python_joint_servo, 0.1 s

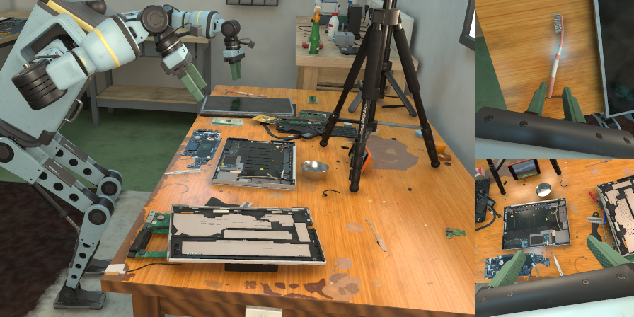R joints 70 87 -10 114 -98 85 -152, 493 -493 256, 57 -4 -82, -7 -100 0, 110. L joints 130 46 -102 68 98 -75 -11, 657 368 79, 14 -8 -99, -54 -84 -1, 29. Torso joints 306. Base. Camera 491 -1734 597, 8 91 -40, 100 -7 3
right.servo_j([1.228, 1.523, -0.172, 1.986, -1.705, 1.484, -2.658])
right.gripper.move(0.110)
left.servo_j([2.266, 0.800, -1.786, 1.195, 1.714, -1.308, -0.193])
left.gripper.move(0.029)
torso.move(0.306)
base.move(0.000, 0.000, 0.000)

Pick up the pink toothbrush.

right.servo_j([1.226, 1.525, -0.172, 1.987, -1.702, 1.481, -2.658])
left.servo_j([2.184, 0.665, -1.788, 0.986, 1.719, -1.335, -0.254])
left.gripper.move(0.024)
